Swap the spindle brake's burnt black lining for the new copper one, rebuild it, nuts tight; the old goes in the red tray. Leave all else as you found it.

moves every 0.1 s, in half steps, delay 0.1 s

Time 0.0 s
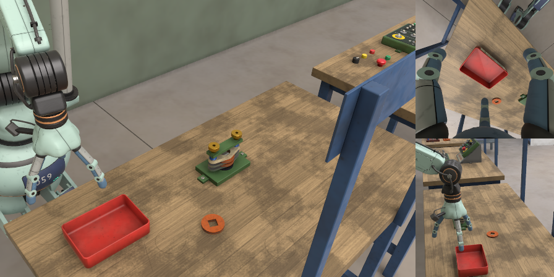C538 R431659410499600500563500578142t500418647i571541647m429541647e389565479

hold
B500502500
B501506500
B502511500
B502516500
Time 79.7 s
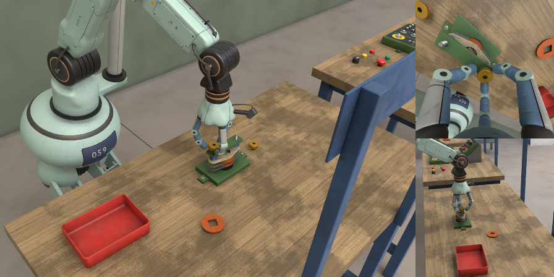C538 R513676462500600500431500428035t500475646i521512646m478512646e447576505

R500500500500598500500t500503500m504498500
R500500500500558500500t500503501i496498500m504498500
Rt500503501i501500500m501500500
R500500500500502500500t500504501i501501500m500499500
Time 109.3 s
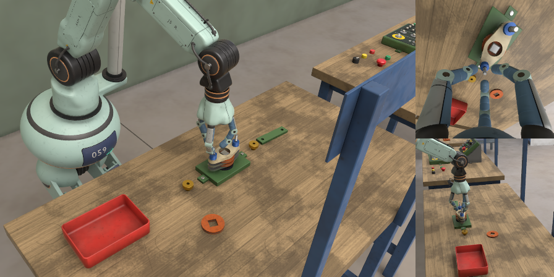C538 R512676462500600500568500427030t500477647i520511647m480511647e446575505

R500534500
R500522500
R500512500
hold
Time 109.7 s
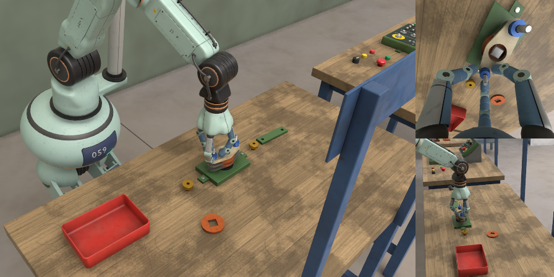C538 R512683462500600500568500427030t500477647i520511647m480511647e449577504

hold
Rt500506500i495497500m505497500
hold
Rt500506500i495497500m505497500
Rt500506500i495497500m505497500
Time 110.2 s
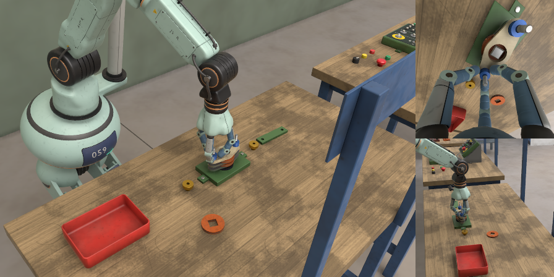C538 R513683462500600500568500427021t500482647i516509647m484509647e449577504

Rt500506500i495497500m505497500
Rt500502499i497499499m502499499
Rt500504497i493496496m507496496
Rt500507495i489494493m511494493
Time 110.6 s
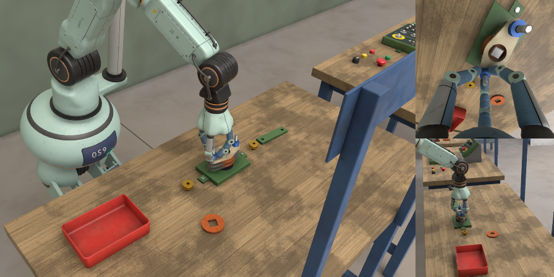C538 R513683462500600500568500427017t500484647i514508648m486508648e449577504

Rt500509496i488493493m512493493
hold
Ri489494494m511495494
Rt500508496
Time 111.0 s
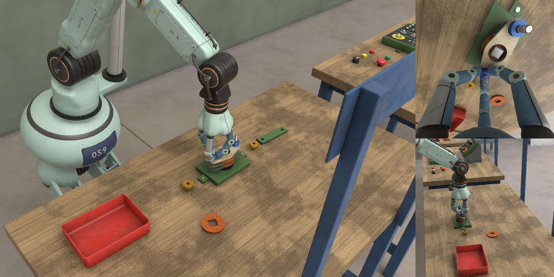C538 R512683462500600500568500427015t500485646i513507647m486507646e449577504

hold
R500498500
R500486500
R500470500
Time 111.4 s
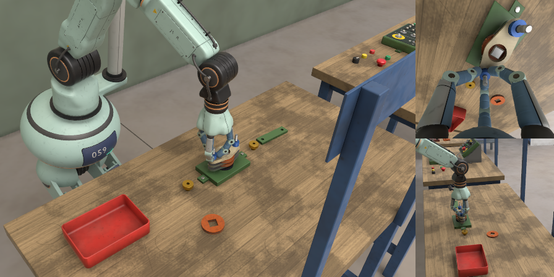C538 R512682462500600500568500427015t500485646i513508647m486507646e449577504

R499454502
R501446498
R511452491
R521464478
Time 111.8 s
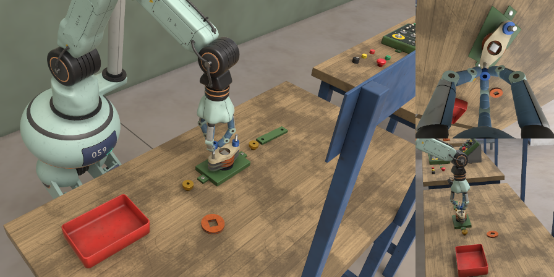C538 R513672461501600500568500427015t500485646i513508647m486507646e446575506

R538478459
R553490443
R555500442500498500500
R545508449
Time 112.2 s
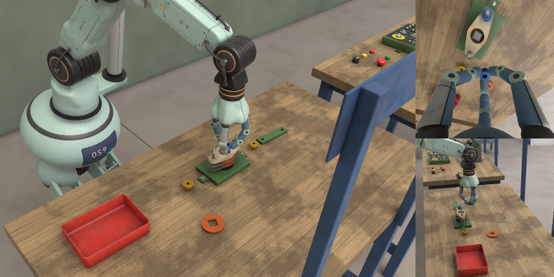C538 R522668452500600500568500427015t500485646i513508647m486507646e452580501

R534528463
R525550474
R517566483
R508574491i490493494m512496494
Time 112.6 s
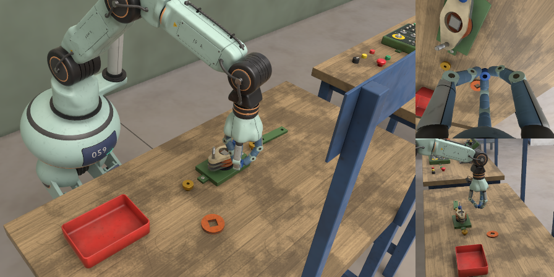C538 R529676444500600500569500428015t500485646i513508647m486507646e460590494

R503576497
R500576500
R500560500
R500546500
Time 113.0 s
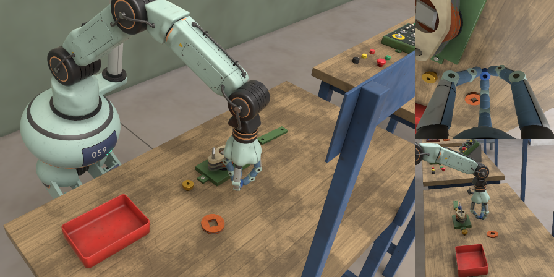C538 R530693443500600500569500428015t500485646i514507647m487508646e464595491

R500532500
R500522500t500506498i491495496m508496496
R500510500t500502499i497498499m503499499
Rt500499500i501501500m499501500
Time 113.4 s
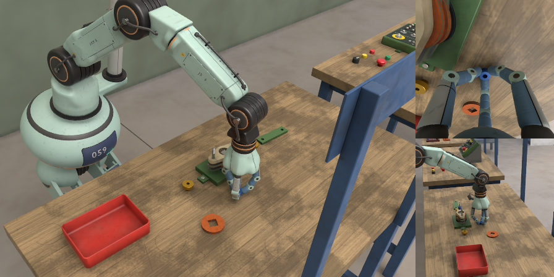C538 R530699443500600500569500428015t500485646i514507647m487508646e466598490

Rt500497500i503502500m497502500
Rt500495500i505503500m496503500
Rt500493500i506504500m494503500
Rt500493500i506504500m494503500
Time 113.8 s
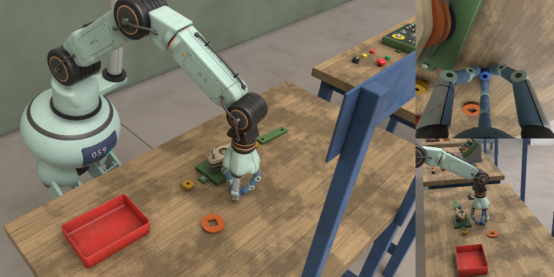C538 R530699443500600500569500428022t500481646i517509647m484510646e466598490

Rt500494500m494503500
Rt500496500i501501500
Rt500498500i499500500m499500500
Rt500504499i494497498m506497498
Rt500509498i490494496m510494497
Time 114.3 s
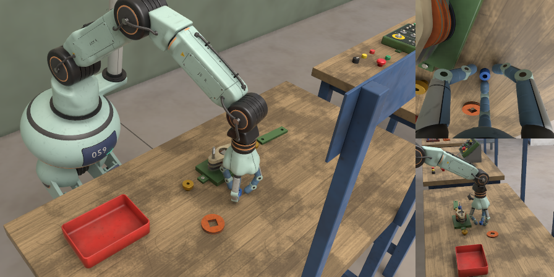C538 R530699443500600500569500428034t500474646i521512646m478513646e466598490

Rt500510497i489494495m511493496
R500496500i493496497
R500482500t500500499i499500499m501499499
R500464500t500495501i506503502m495503502
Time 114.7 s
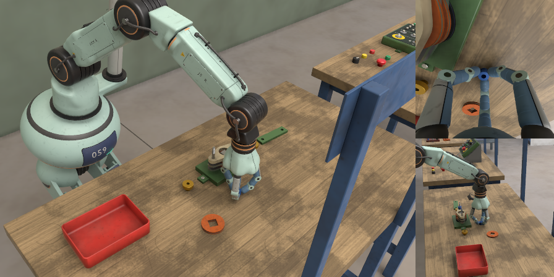C538 R530699443500600500569500428016t500482644i513507643m486507644e466598490

R499440502t500492502i510506503m491506503
R499418504t500492502i510506503m491506503
R500404513i506504502
R499406526t500500501i502501501m499500501
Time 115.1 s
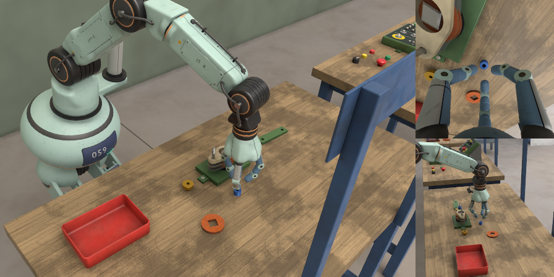C538 R530686444501600500569500428032t500475646i520512646m480512646e463593492

R497426550t500504499i495497499m505497498
R496448573t500504500i497498500m503498500
R496474591t500503499i496498499m504498499
R497492600t500499501i501500501m499501501
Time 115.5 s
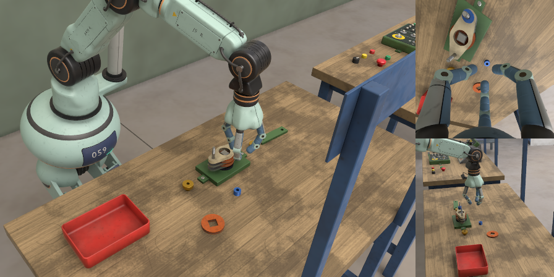C538 R529669454501600500569499428030t500476646i520512646m481511646e457585499

R498508595t500502500i496498499m504498499
R499518578502502501500t500500501i501500501m499501501
R498532548
R499542520
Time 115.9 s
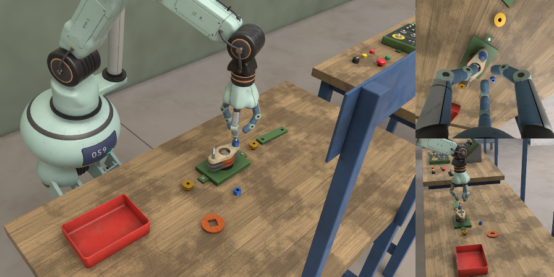C538 R529670474500600500568499427027t500478646i518511646m482511646e453578508

R500546506
R502544501
R500534500
R498524499
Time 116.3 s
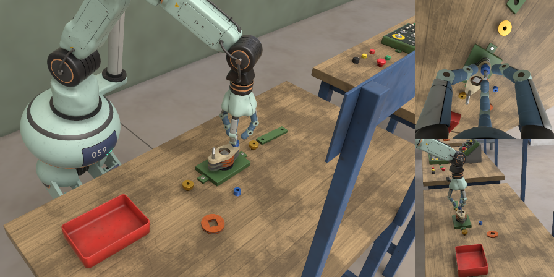C538 R529680477500600500568500427030t500477647i520511647m480512647e456580508

hold
R500504500
R500500500t500506500i495497500m505497500
hold
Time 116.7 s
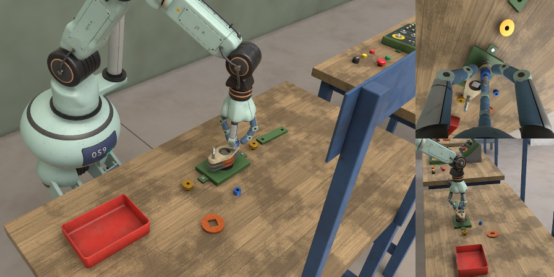C538 R528683477500600500568500427030t500477647i520511647m480512647e457581507

Rt500506500i495497500m505497500
Rt500506500i495497500m505497500
Rt500506500i495497500m505497500
Rt500504499i499500499m501499499
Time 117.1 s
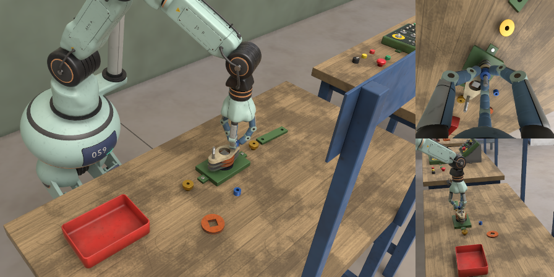C538 R528683477500600500568500427018t500484647i515508647m485509647e457581507

Rt500503498i494497497m506496497
Rt500506496i490494494m510494494
Rt500508495i487492492m513492492
Ri487493493m513493493
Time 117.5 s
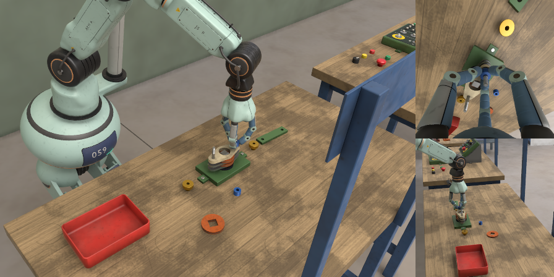C538 R528683477500600500568500427016t500486647i514508647m486508647e457581507

Ri488494494m512494494
Rm512495494
hold
R500498500
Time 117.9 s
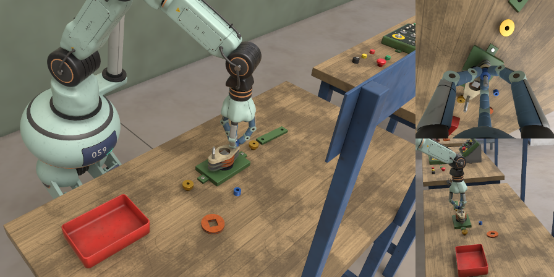C538 R528683477500600500568500427015t500486646i514507647m486507647e457581507

R500486500
R500470500
R500454500
R501446498
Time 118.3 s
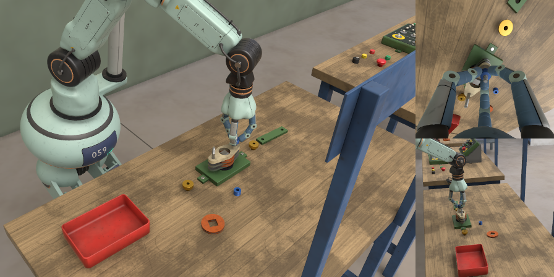C538 R529680477500600500568500427015t500486646i514507647m486508647e456580508

R509452489
R521464478
R541480458
R553490443500498500500
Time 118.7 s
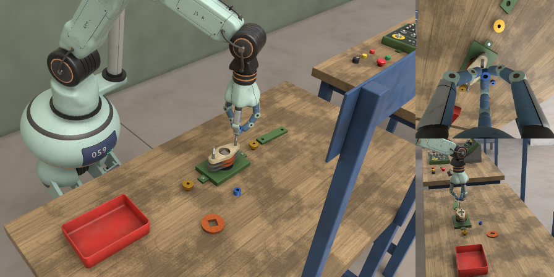C538 R531670474500600500568500427015t500486646i514507647m486508647e455579508

R553498443
R544506451i487495494
R534528463
R525550474
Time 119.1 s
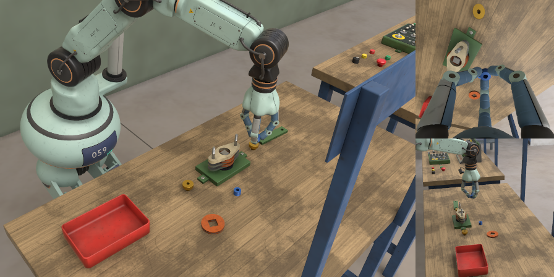C538 R541669463500600500569501427015t500486646i514507647m486508647e465590501

R516566484
R508574494
R503578497
R501574498
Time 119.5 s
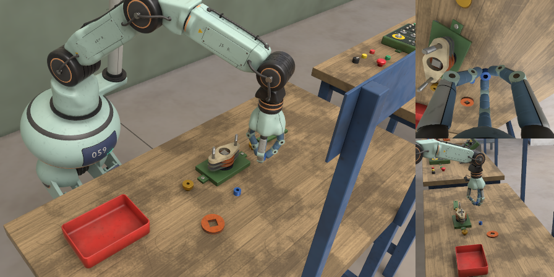C538 R545682459500600500569501428015t500486646i514508647m486508647e471597498

R500560500t500507497m513495494
R500546500
R500532500
R500522500t500505498i490496496m510496496
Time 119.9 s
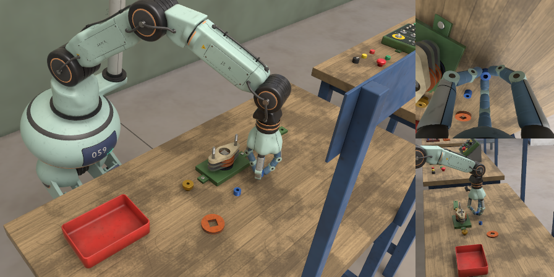C538 R545696459500600500569500428015t500486646i514508647m486508647e473602496

Rt500502499i497499498m503499498
Rt500499500i501500500m499500500
Rt500497500i503502500m497501500
Rt500495500i504502500m496502500
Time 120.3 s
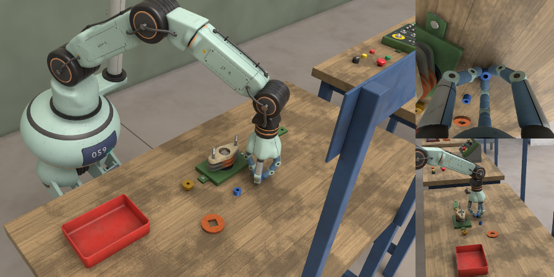C538 R545699459500600500569500428017t500485646i515508647m486508647e474603496

Rt500492500i505504500m494504500
Rt500494500i504503500
Ri502502500m497502500
hold
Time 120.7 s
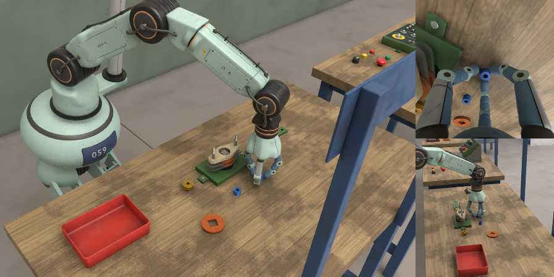C538 R545699459500600500569500428029t500478646i520511647m481511647e474603496

hold
R500486500t500494500i505503500m495503500
R500468500t500482500i515509500m485509500
R500444500
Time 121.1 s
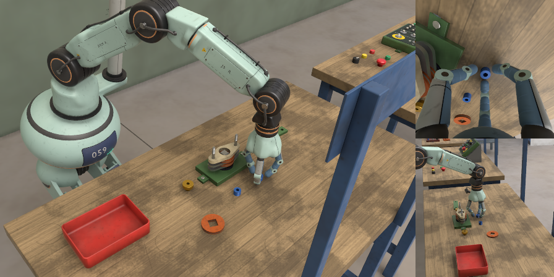C538 R545697459500600500569500428036t500474646i522513647m478513647e474602496

R499426502
R496412502t500496500
R489406504
R479420509
